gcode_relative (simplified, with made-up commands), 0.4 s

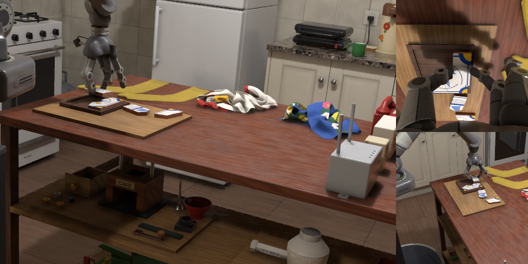R 618 -100 65, 1 0 -100, 95 -32 1, 36, tips 0 -32 176, 30 100 174, 0 28 178, -30 100 174. Camera -1313 -793 560, 94 16 -30, 20 -98 8

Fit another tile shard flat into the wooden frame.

G91 G1 X-1.1 Y0.4 Z-5.7 A-0.7 B0.6 C-0.5 S21.8
